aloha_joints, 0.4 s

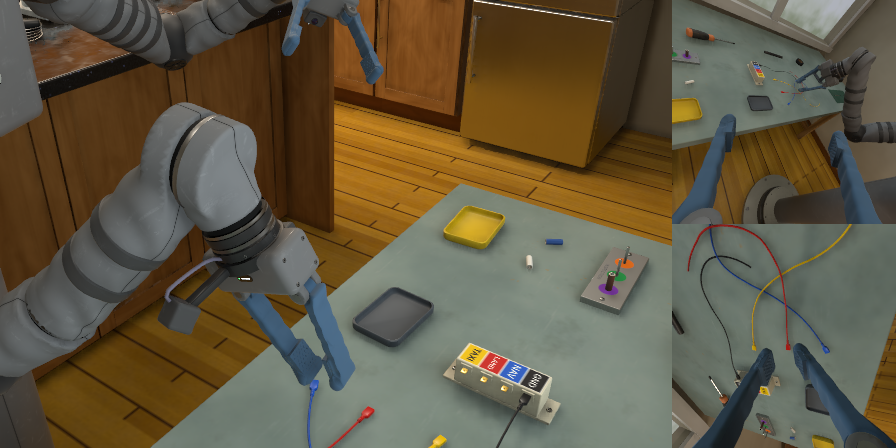R joints 28 -11 -15 107 57 -149 0, 572 -66 88, 39 11 -91, -90 26 -35, 26. L joints -2 55 31 111 -98 103 -54, 438 371 257, 38 -81 -45, -72 -56 40, 124. Camera 748 -556 571, -27 81 -52, 95 31 0
[-0.043, 0.953, 0.535, 1.931, -1.711, 1.806, -0.943, 1.00, 0.488, -0.197, -0.256, 1.868, 0.989, -2.592, -0.002, 0.21]

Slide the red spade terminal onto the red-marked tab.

[-0.043, 0.952, 0.535, 1.931, -1.710, 1.806, -0.944, 1.00, 0.505, -0.196, -0.261, 1.822, 1.007, -2.586, 0.118, 0.21]
